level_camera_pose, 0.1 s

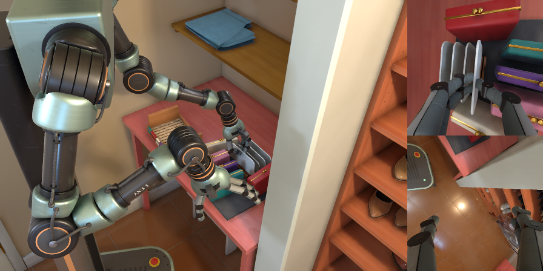R 60 788 625, 40 91 7, 91 -40 10, 126, tips 0 -75 146, 12 74 147, -12 74 147. L 145 1068 1115, 31 95 -3, -77 23 -59, 0, tips 0 8 145, 12 -8 146, -12 -8 146. Base. Camera 1185, 0 66 75, 100 0 0
R515697406540591507591460510126t500500500i500500500m500500500 L536767529531595497423523441000t500500500i500500500m500500500 B500500500

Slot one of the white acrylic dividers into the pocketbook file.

L534756529530595501431523431000t500485492i500512495m500512495
